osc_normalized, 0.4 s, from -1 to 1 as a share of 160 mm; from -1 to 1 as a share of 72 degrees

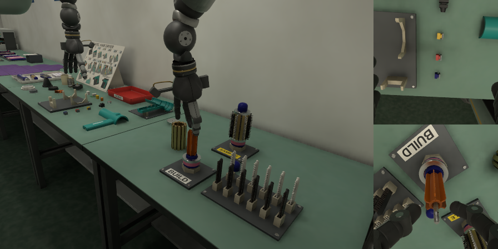R 414 -279 147, 18 -8 -98, 50 87 2, 32, tips 0 -26 145, 23 86 141, 0 24 146, -23 85 141. L 402 437 182, 0 0 -100, 0 -100 0, 126, tips 0 76 145, 23 -74 147, 0 -74 147, -23 -74 147. Base. Camera -48 -697 404, 67 64 -38, 70 -71 4

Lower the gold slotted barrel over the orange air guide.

[0.066, 0.108, 0.202, 0.008, 0.021, 0.122, -0.07, 0.000, -0.085, 0.001, 0.000, 0.042, -0.032, 0.000, 0.083, 0.001, 0.000, 0.062, -0.046, 0.000, 0.000, 0.000, 0.000, 0.000, 0.000, -1.00, 0.000, 0.000, 0.000, 0.000, 0.000, 0.000, 0.000, 0.000, 0.000, 0.000, 0.000, 0.000, 0.000, 0.000, 0.000]
